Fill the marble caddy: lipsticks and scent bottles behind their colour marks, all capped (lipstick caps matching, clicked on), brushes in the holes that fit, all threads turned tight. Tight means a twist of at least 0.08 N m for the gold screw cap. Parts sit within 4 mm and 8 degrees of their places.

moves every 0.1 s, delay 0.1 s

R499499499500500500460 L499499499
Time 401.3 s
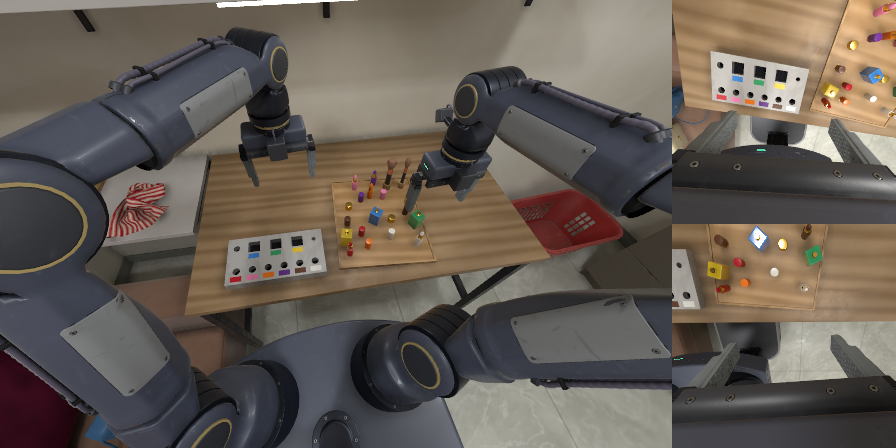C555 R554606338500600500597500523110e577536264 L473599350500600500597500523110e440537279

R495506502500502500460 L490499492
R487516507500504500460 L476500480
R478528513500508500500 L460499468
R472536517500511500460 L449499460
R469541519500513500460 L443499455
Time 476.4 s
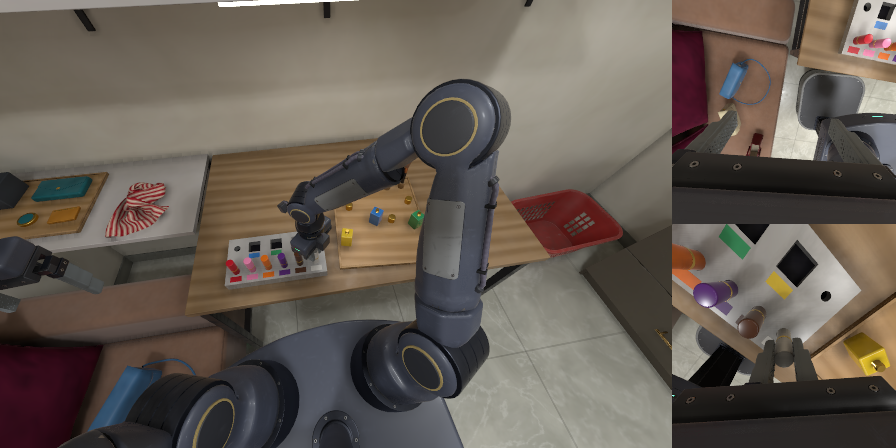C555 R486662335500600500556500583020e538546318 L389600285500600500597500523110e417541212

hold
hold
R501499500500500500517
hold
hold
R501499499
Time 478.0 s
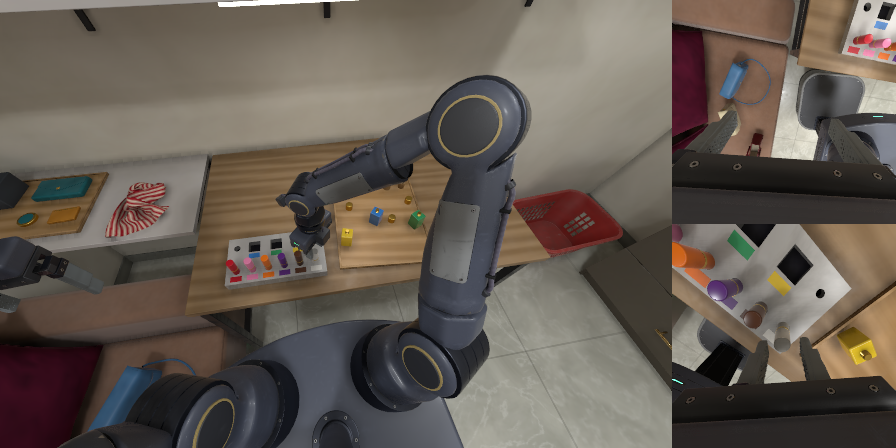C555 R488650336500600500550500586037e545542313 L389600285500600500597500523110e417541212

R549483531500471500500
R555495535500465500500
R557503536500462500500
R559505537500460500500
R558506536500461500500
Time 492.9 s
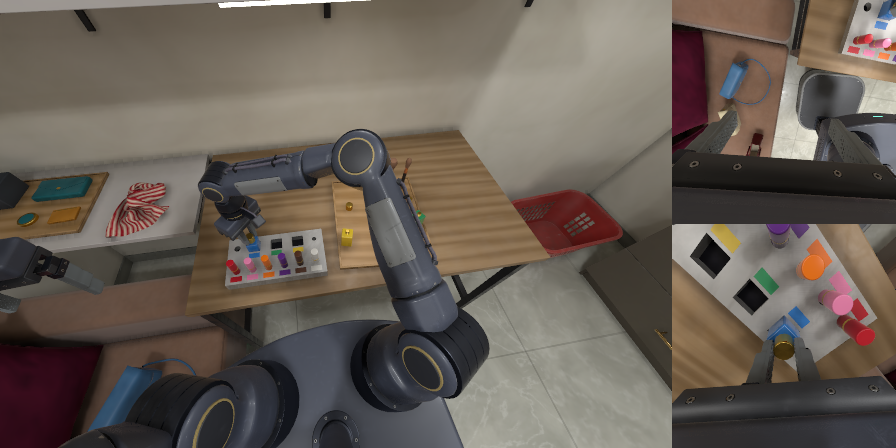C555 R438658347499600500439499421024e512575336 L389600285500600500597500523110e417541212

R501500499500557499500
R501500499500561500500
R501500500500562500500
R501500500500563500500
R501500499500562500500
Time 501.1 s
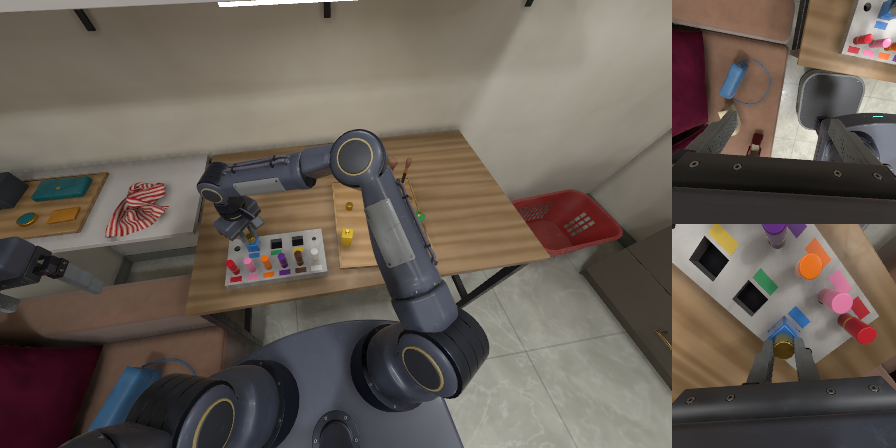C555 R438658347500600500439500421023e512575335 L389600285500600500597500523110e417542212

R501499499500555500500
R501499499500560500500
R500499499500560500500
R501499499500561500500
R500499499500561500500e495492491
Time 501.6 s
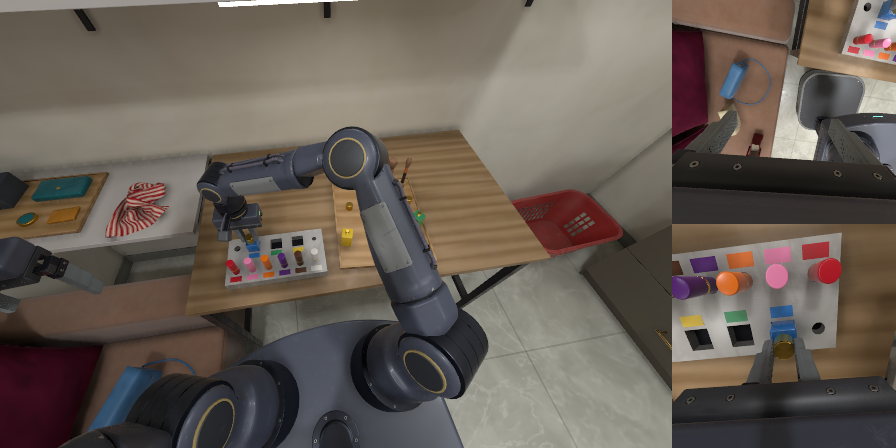C555 R438658347500600500400500509023e508569330 L389600285500600500597500523110e417542212

R501499500500560500500
R501499500501560500500
R501499500501561500500
R501500499501561500500
R501500499500561501500
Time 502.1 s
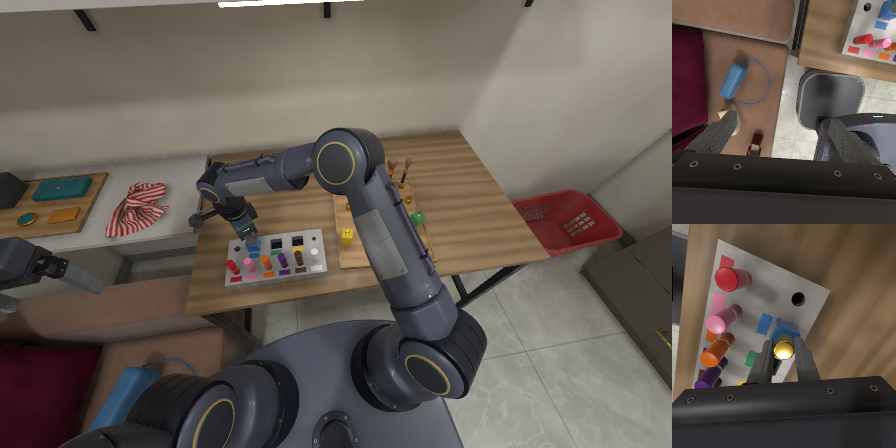C555 R438658347500600500471500596023e505565324 L389600285500600500597500523110e417541212

R501500499500560500500
R501500499500560500500
R501500499500559500500
R501500499500559500500
R501500500500560500500
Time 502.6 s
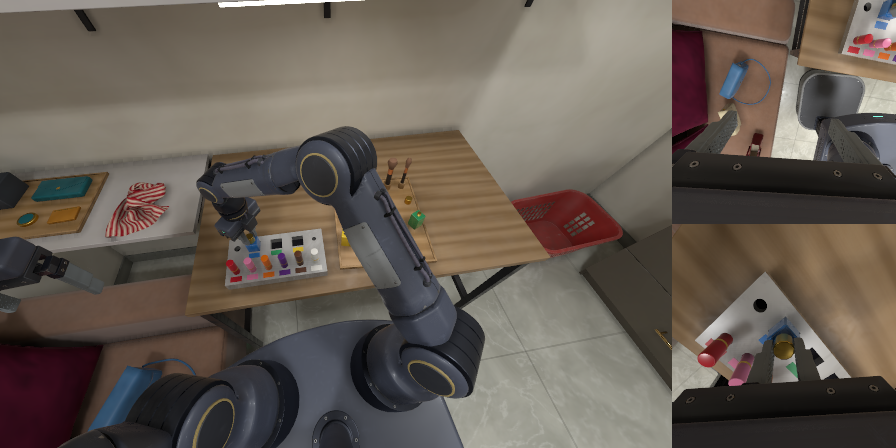C555 R438658347500600500563500578023e500561317 L389600285500600500597500523110e417541212

R501500500500560500500
R501500500500560500500
R501500499500560500500
R501500499500560500500
R501500499500560500500
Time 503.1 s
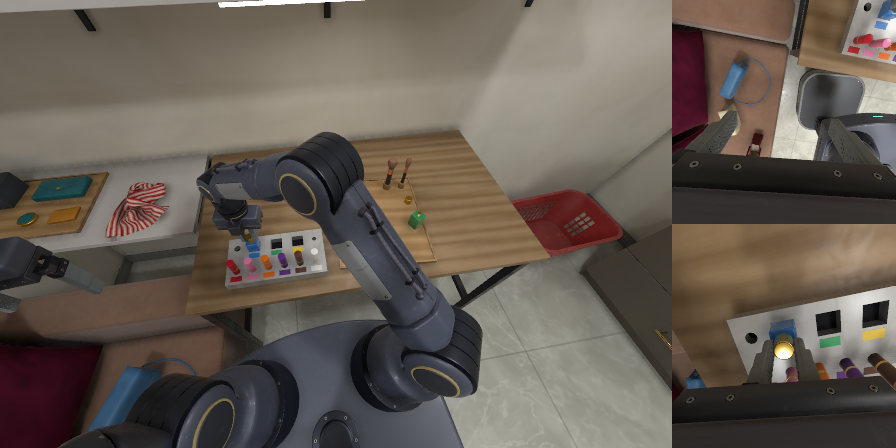C555 R438658347500600500598500482023e494559309 L389600285500600500597500523110e417541212

R501500499500561500500
R501500499500560500500
R501500499500560500500
R501500499500560500500
R501500499500560500500
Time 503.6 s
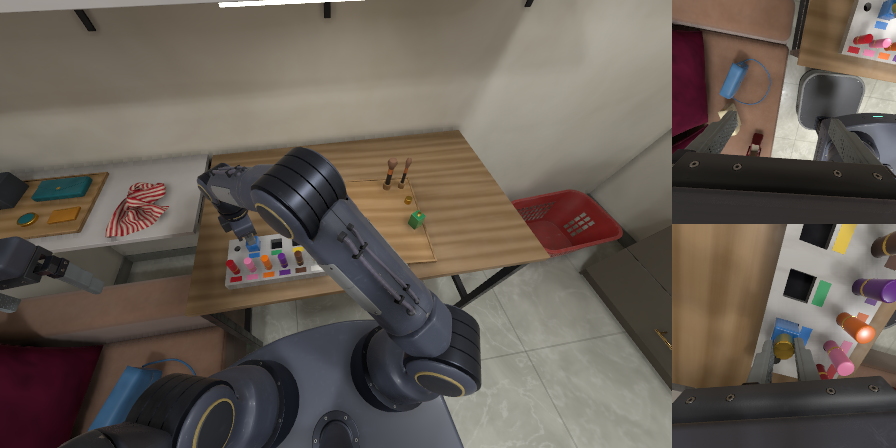C555 R438658347499600500530500405023e488560300 L389600285500600500597500523110e417541212

R501500499500556500500
R501500499500552500500
R501500499499539500500
R501500499499527500500
R501500499500515500500
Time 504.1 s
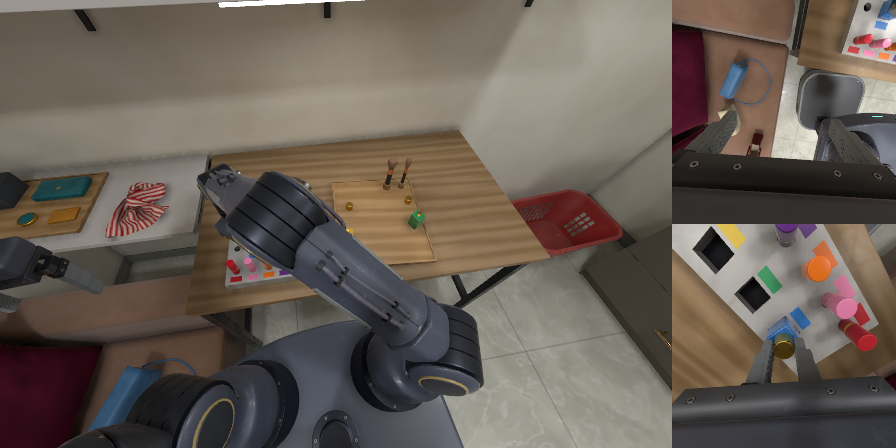C555 R438658347500600500448500414025e483562295 L390600285500600500597500523110e417541212

hold
hold
R501499499500500500512
hold
hold
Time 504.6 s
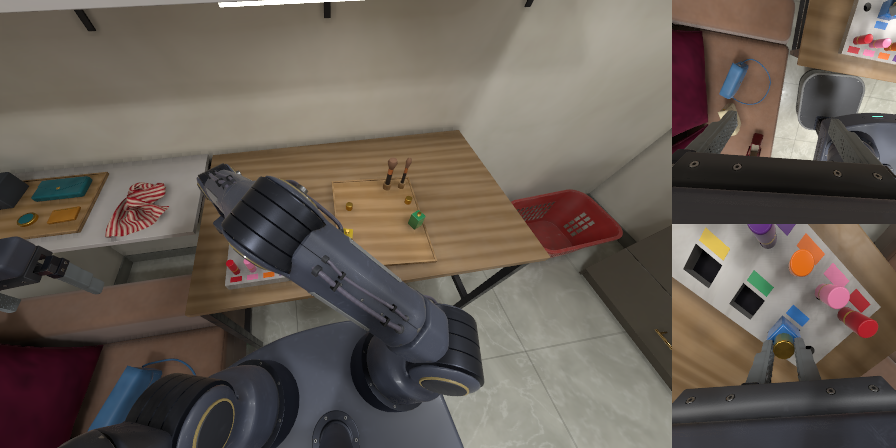C555 R438658347500600500441500419024e483562294 L390600285500600500597500523110e417541212

hold
hold
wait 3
R501497499
R502493500
R503483500500498500500
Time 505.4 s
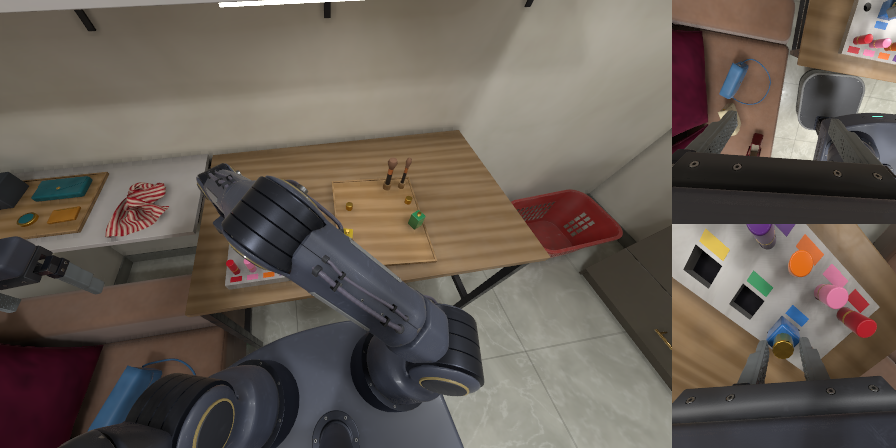C555 R438657347500600500441500419036e483562294 L390600285500600500597500523110e417541212

R508475502500493500500
R525479509500475500500
R544490516500457500500
R554496520500447500500
R555497519500444500500
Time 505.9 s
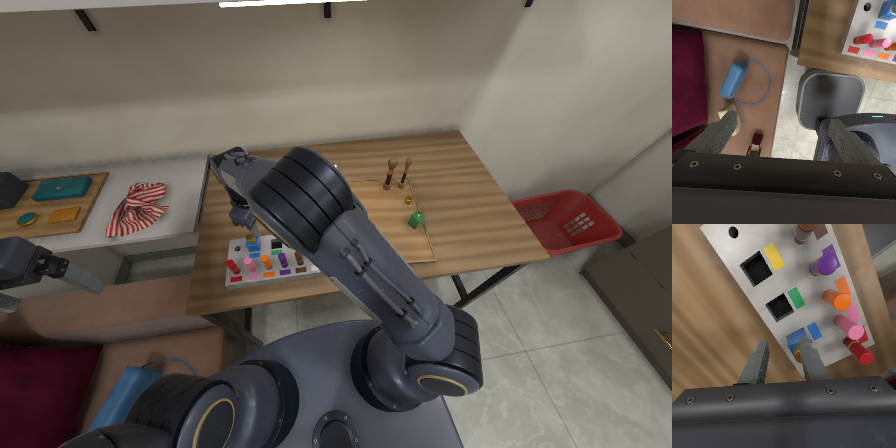C555 R453650353500600500489500401036e496552299 L390600285500600500597500523110e417541212

R553498519500444500500
R553499519500444500500
R553500519500445500500
R555500520500444500500
R554500519500445500500
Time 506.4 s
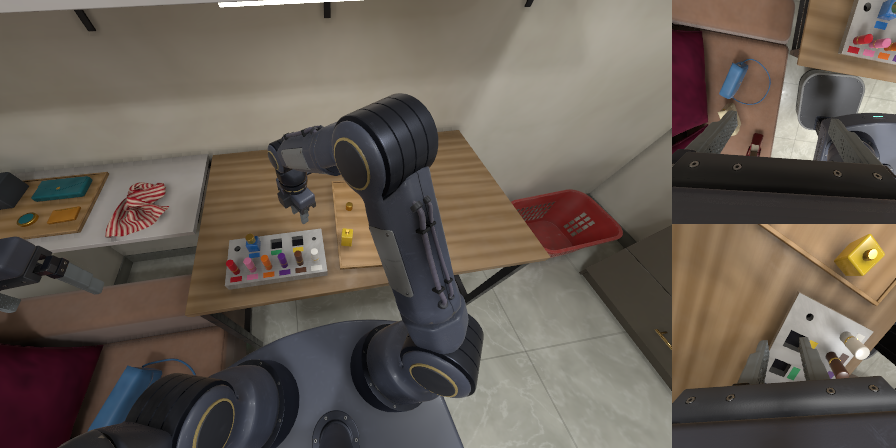C555 R481650363499600500578500437036e519546311 L389600285500600500597500523110e417541212

R553500519500445500500
R553500519500444500500
R555501520500443499500
R553501519500445500500
R553501519500445500500
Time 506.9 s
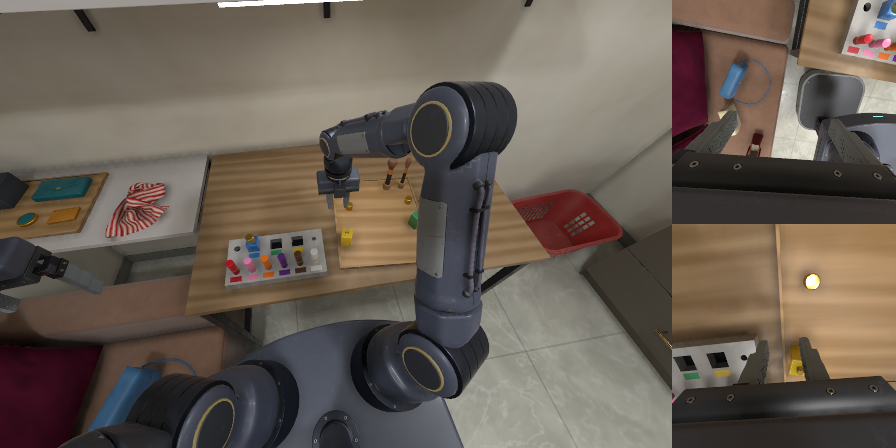C555 R511650374500600499592501540036e541546318 L389600285500600500597500523110e417541212

R554501520501444500500
R553501519501444500500
R553502519500444500500
R554502520500444500500
R552503520500444500500
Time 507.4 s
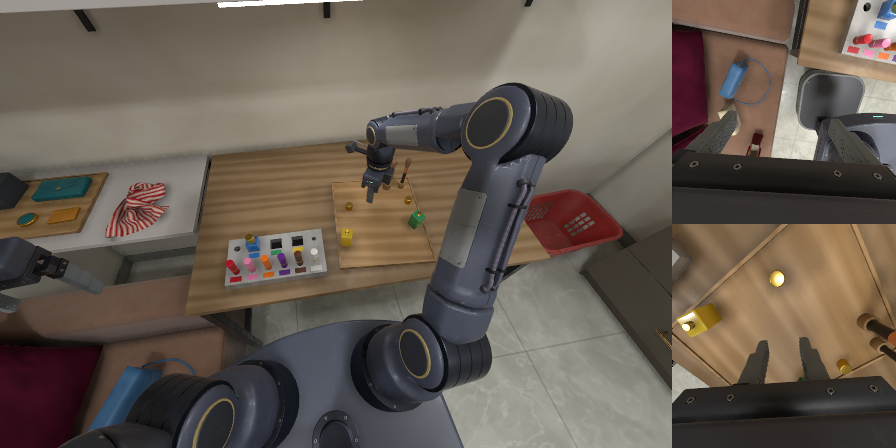C555 R535651383499600500527501596036e560551322 L389600285500600500597500523110e417541212

R553503519501444500500
R553503519501444500500
R551503518501446500500
R544505516500453500500
R535506513500462500500
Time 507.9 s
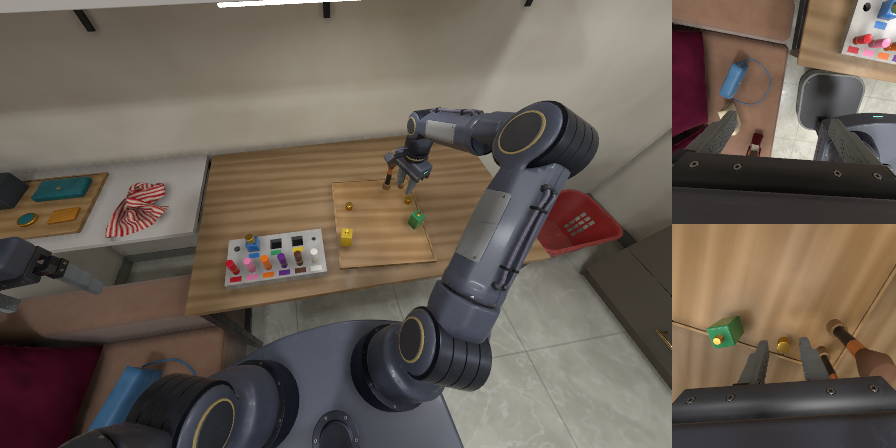C555 R563654393499600499432500574036e575559324 L389600285500600500597500523110e416541212

R519504507501478500500
R507501501501491500500
hold
R499499499
hold
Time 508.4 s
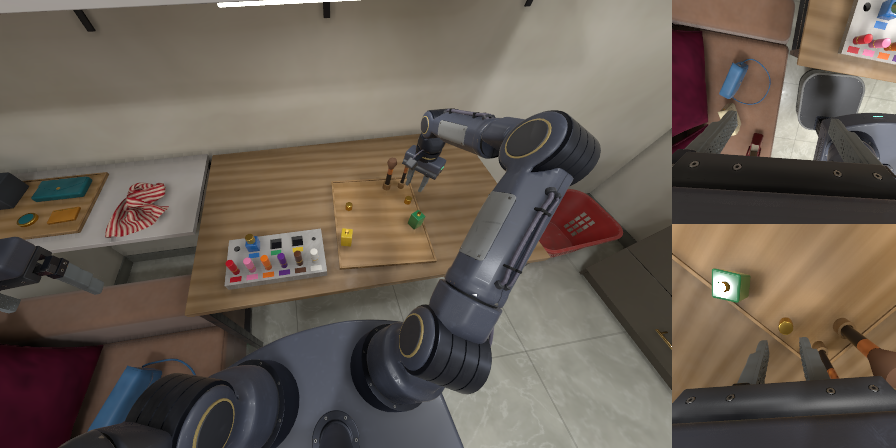C555 R566655394499600500423500564036e578562325 L389600285500600500597500523110e417541212

hold
R499499499
hold
R499499499
hold
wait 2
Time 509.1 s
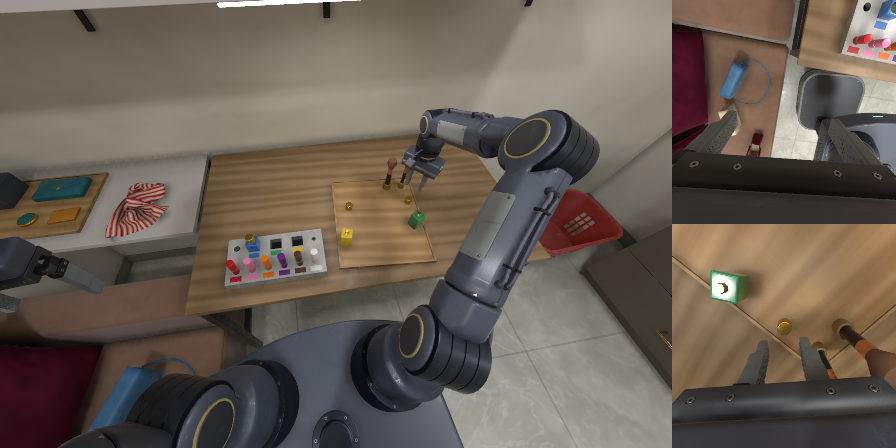C555 R566654394500600500423500564036e578561325 L389600285500600500597500523110e416541212

R500520499
R500539498
R501545498
R500535499
R500519499
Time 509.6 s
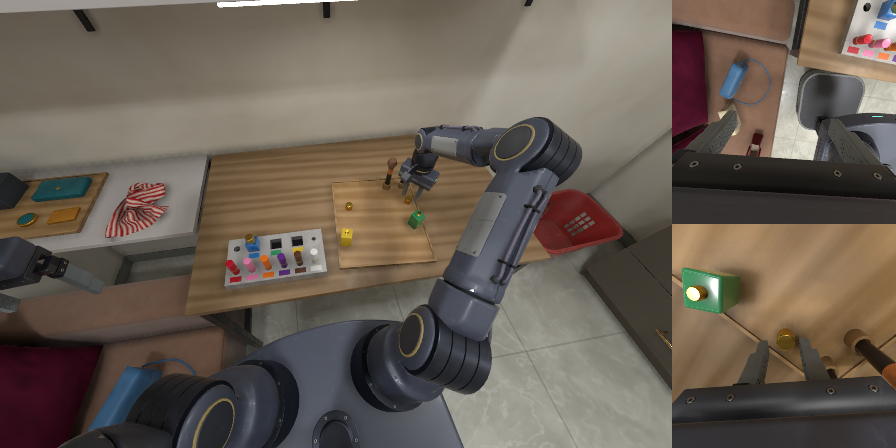C555 R566672394499600500423500564036e578568330 L389600285500600500597500523110e416541212

R500506499
hold
R500499499
R500500499500500499464
R500501500
R499502501
